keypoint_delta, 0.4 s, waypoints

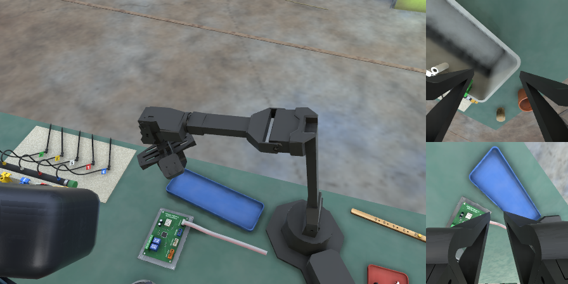R -106 723 509, 24 97 -3, 90 -21 38, 19. L -745 679 456, 3 100 0, -95 3 -30, 66. Camera 879, -1 76 65, 100 1 0

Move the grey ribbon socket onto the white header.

R475533466516497484501500521 L500500500
